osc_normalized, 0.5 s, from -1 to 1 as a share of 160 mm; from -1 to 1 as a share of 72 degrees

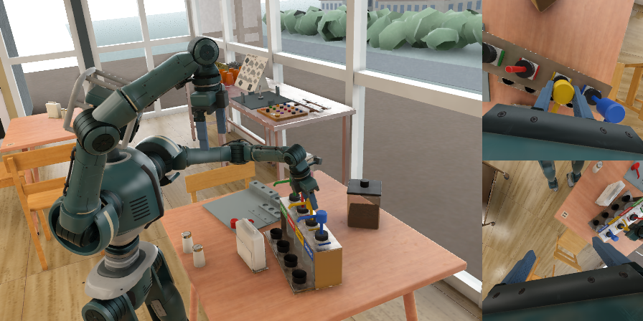R 401 -96 1468, 0 0 -100, 0 100 0, 110. L 571 314 1070, 22 17 -96, 64 -77 1, 35. Base. Camera 788 -996 1804, -31 87 -38, 95 30 -8

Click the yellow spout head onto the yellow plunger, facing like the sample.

[0.000, 0.000, 0.000, 0.000, 0.000, 0.000, -1.00, -0.017, -0.007, 0.118, 0.003, -0.014, -0.003, 0.50, 0.000, 0.000, 0.000]
